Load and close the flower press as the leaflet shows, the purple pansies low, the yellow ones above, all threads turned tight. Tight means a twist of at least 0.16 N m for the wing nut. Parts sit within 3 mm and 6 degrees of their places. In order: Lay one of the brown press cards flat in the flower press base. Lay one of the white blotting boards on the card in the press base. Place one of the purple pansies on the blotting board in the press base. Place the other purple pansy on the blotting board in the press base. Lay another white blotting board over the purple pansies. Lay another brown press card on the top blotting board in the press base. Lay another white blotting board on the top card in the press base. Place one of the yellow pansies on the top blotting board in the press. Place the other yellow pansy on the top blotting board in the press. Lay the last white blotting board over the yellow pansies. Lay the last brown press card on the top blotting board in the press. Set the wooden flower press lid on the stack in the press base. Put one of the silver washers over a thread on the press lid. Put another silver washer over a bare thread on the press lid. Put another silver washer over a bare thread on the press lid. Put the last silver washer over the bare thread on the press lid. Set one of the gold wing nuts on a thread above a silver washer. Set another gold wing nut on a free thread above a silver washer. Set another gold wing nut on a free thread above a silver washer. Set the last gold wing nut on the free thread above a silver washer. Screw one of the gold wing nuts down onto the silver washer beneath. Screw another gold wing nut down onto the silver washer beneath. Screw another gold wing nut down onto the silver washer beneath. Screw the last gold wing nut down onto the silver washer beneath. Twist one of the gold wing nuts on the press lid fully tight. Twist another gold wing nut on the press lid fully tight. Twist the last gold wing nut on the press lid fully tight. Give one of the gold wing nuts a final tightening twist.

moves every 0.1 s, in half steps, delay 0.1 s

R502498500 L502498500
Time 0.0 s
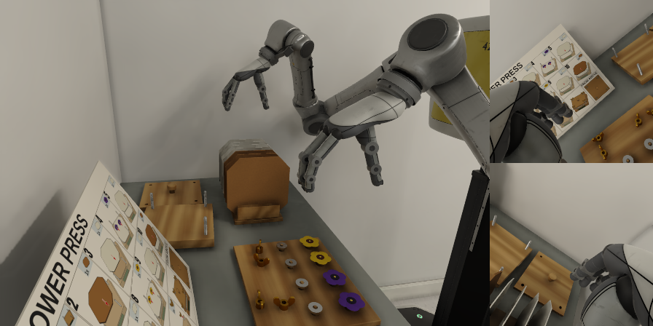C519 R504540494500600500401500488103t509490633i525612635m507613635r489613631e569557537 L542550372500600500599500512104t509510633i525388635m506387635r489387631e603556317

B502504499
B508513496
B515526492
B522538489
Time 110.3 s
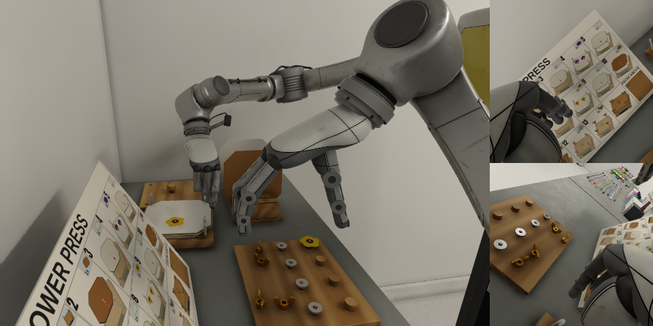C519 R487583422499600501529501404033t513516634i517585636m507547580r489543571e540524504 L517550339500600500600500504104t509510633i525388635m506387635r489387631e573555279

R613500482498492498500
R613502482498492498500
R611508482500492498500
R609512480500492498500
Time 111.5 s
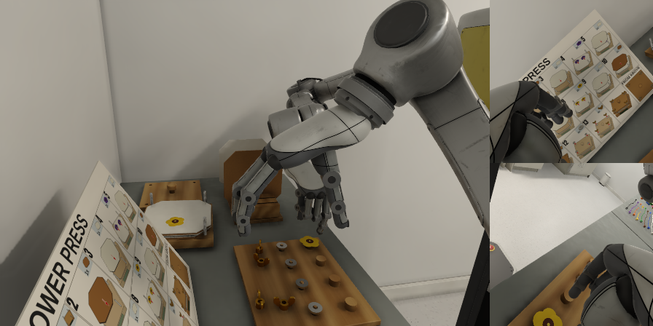C519 R542594412500600500542500409033t513516634i517585636m507547580r489543571e555535517 L517550339500600500600500504104t509510633i525388635m506387635r489387631e573555279

R504500500
hold
hold
hold
R502512500
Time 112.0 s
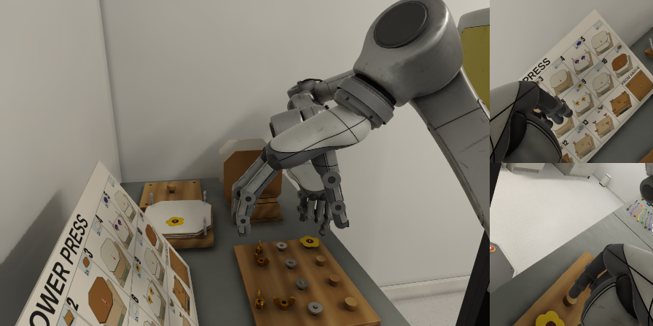C519 R543594412500600500542500409033t513516634i517585636m507547580r489543571e555536517 L517550339500600500600500504104t509510633i525388635m506387635r489387631e573555279

R502528500
R502540500502500500500
R502542500
R502538500
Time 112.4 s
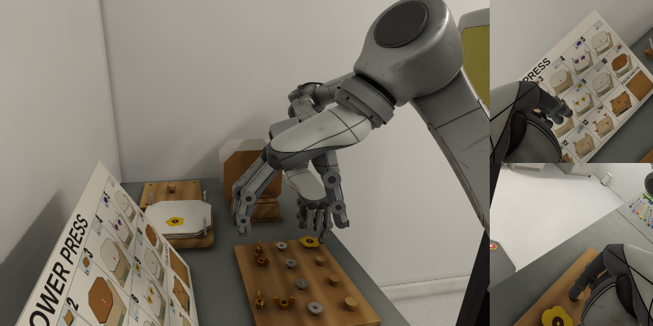C519 R543602412500600501543500410033t513516634i517585636m507547580r489543571e556540515 L517550339500600500600500504104t509510633i525388635m506387635r489387631e573555279

R502528500
R502514500
hold
hold
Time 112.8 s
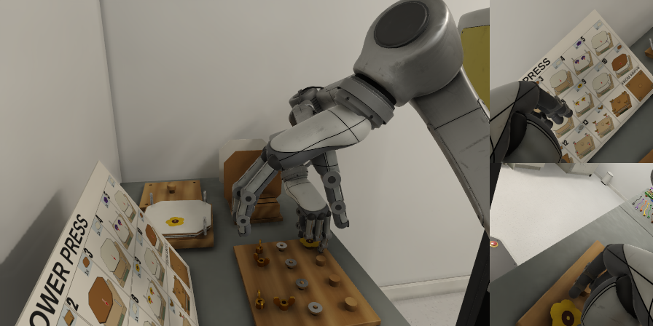C519 R543606412500600501542500409033t513516634i517585636m507547580r489543571e557542515 L517550339500600500600500504104t509510633i525388635m506387635r489387631e573555279

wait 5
Rt501503500i500496500
Rt501504500i500495500
Rt501504500i500495500
Rt501504500i500494500
Ri500494500
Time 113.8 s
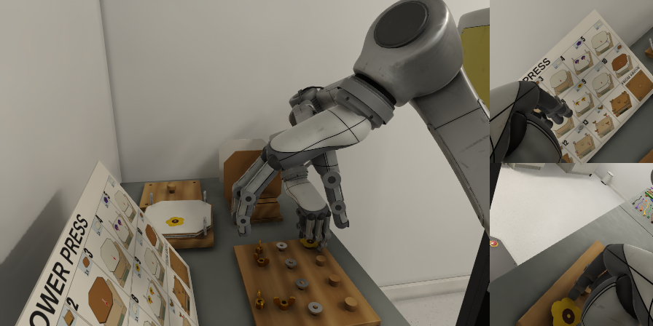C519 R543606412500600501542500409027t514520634i517580636m507547580r489543571e557542515 L517550339500600500600500504104t509510633i525388635m506387635r489387631e573555279

Rt500502500i500497499
R500500500t500504500i500496499m500500497r500500497
Rt500506499i500494499
R502490500m500500496r500500497
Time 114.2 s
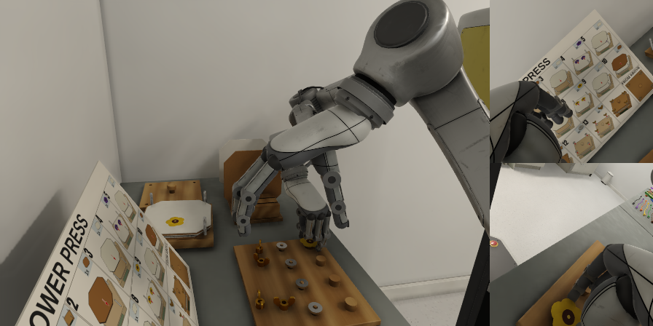C519 R543606412500600501542500409026t513520634i516578636m507547578r489543569e557542515 L517550339500600500600500504104t509510633i525388635m506387635r489387631e573555279

R502472502m500500497r500501497
R484458507500506500500
R457450515500514500500
R430448525500524500500
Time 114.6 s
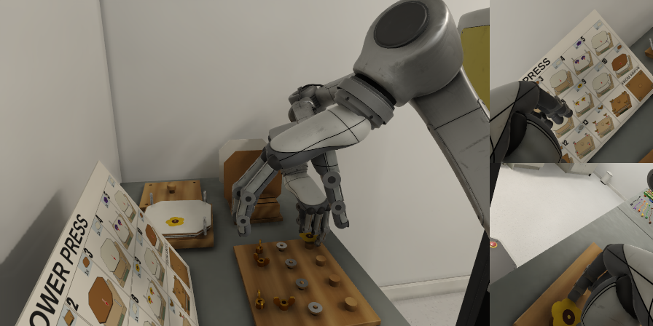C519 R540600413500600501540501408026t514520634i516578636m507547575r489544566e556537516 L517550339500600500600500504104t509510633i525388635m506387635r489387631e573555279

R414450532498530500500
R404456537498532500500
R401462539500532500500
R399470539500532500500
